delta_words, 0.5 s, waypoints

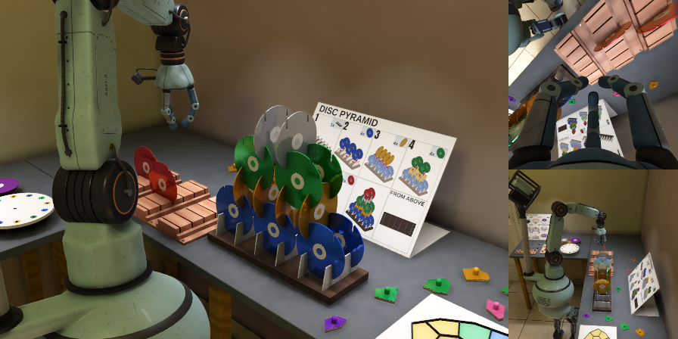R -193 432 1358, 2 100 -2, 39 1 92, 19, tips 0 -17 147, 15 9 147, -16 9 146. Base. Camera 687, 0 38 92, 100 -1 0

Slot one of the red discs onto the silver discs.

R left 53 down 98 away 46 cw 22 close 1t500500500i500500500m500500500
